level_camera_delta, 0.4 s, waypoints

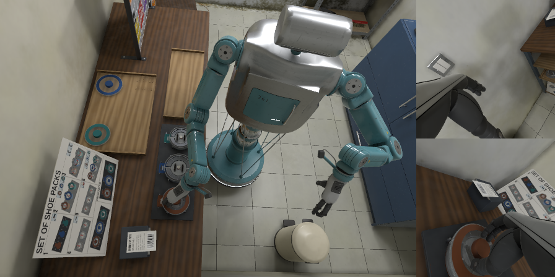R -36 1118 212, -2 100 0, -87 -2 -49, 47, tips 15 17 124, 24 78 125, 6 79 125. L 502 906 190, 0 100 0, 27 0 96, 96, tips 15 12 123, 21 -106 124, 4 -106 125. Base. Camera 1176, 8 90 42, 100 -9 0

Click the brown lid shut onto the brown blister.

R498483502500500500506t500495501i500501500m500500500 L500500500 B500500500
